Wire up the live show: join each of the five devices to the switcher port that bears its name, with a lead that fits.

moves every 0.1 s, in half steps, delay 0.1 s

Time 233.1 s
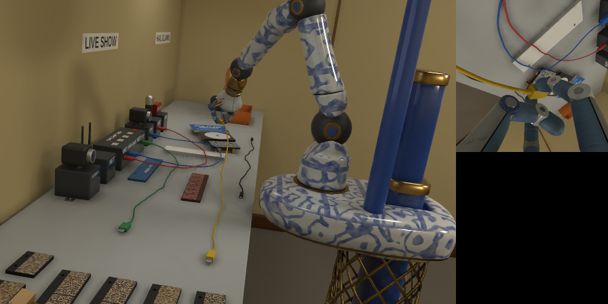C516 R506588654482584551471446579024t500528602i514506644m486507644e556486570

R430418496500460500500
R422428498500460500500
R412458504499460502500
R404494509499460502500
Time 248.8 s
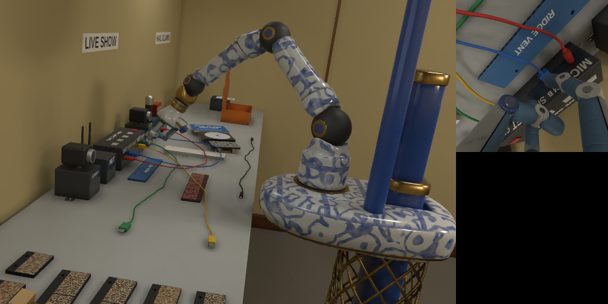C516 R449611630450586492416450481039t500528602i523514647m477513646e540510606

R505502389500460500500
R504504391500460500500
R504502391500462500500
R502502390500462500500
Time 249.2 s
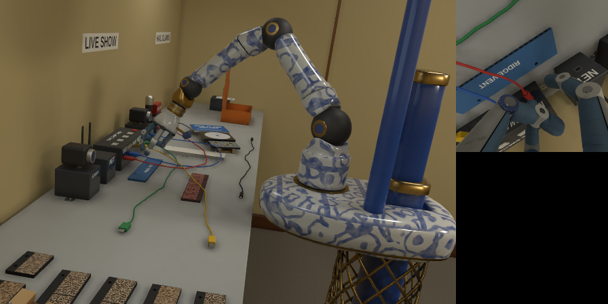C516 R449612606455587480425450457039t500528602i523514647m477513646e540508603

R502502390500460500500
R503504393500462500500
R504504391501462503500
R502502390501462503500
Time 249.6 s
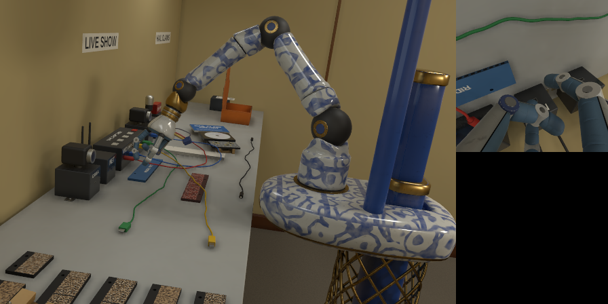C516 R450613582462587469440451437039t500528602i523514647m477513646e537507600

R502502390500462500500
R501504392500462500500
R501502392501462503500
R501502392501462503500
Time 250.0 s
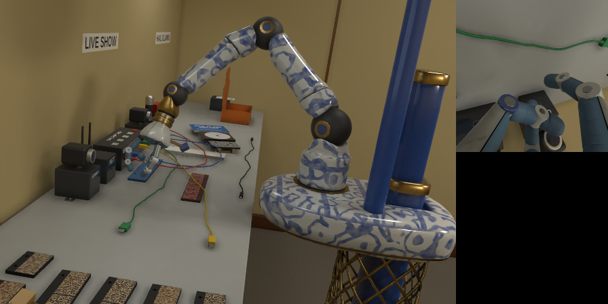C516 R451613555472587459464451421039t500528602i523514647m477513646e530509593

R502502390499462502500
R502502390499462502500
R501502392499464502500e461518452
R501502392499464502500e462522447
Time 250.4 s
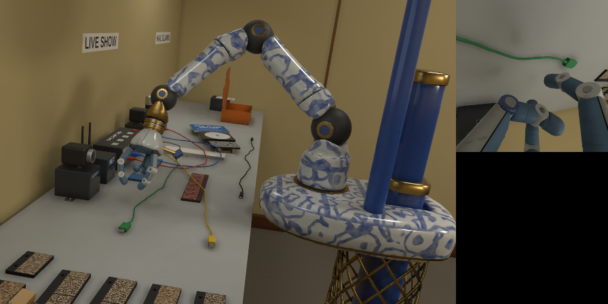C516 R451614534482587453485451414039t500528602i523514647m477513646e524512587

R502502394501464503500e462526450
R501502415501472503500
R502502438499484502500
R500500468500492500500
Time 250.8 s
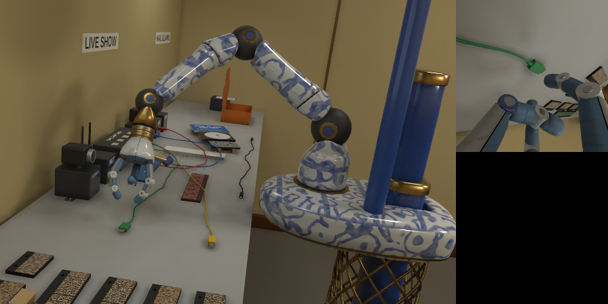C516 R451615511494587451508451413039t500528602i523514647m477513646e515518575

R501498491500498500500
R500498500
hold
hold
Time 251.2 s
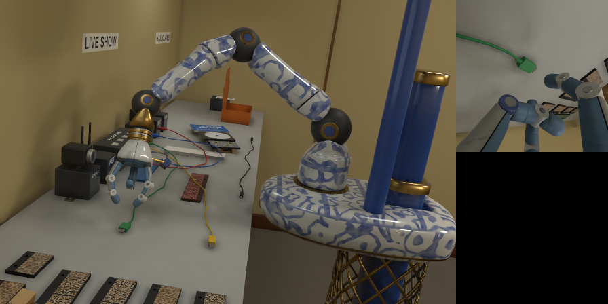C516 R452615509495587451510451413039t500528602i523514647m477513646e515518574

hold
hold
R499498502
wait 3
Rt500489523i505502500m503498501
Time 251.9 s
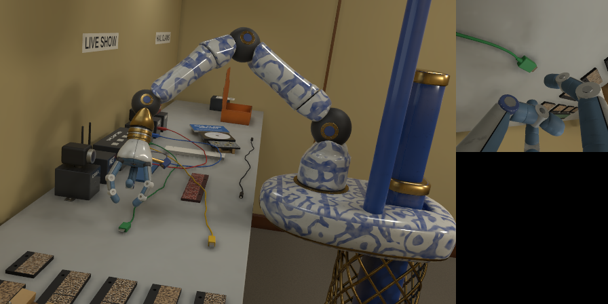C516 R451614509495587450510451413039t500528602i523514647m477513646e515518575

Rt500474538
Rt500466535i504502500m503498500
Rt500465522
hold
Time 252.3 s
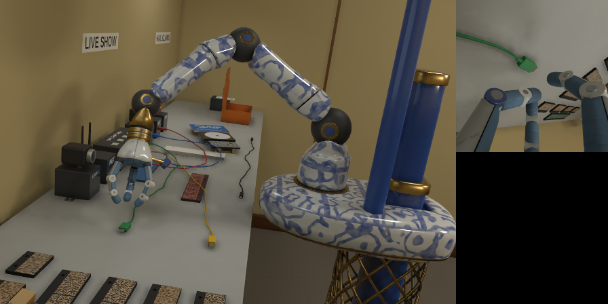C516 R451614509495587450510451413021t500499641i527515647m480512647e515518575

hold
hold
Rt500499500
hold
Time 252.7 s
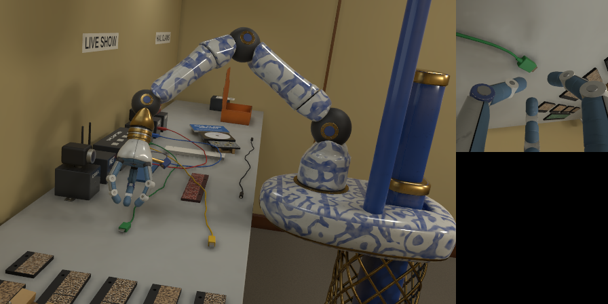C516 R451614509495587450510451413032t500483647i528516647m480511647e515518575

hold
R499512497513500498500
R496522495527502497500
R496526491537504496500
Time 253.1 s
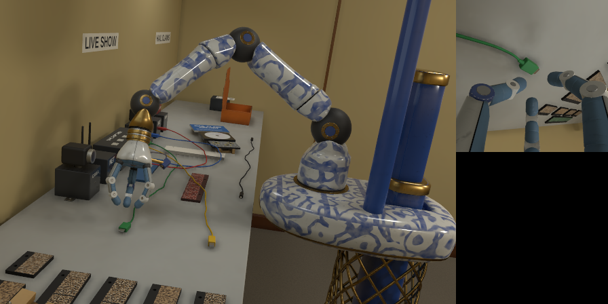C516 R451617508496591459509459409032t500483647i528516647m480511647e514517568

R495526492540504496500
R497528494540504496500
R497528494539504497500
R497526494536504498500
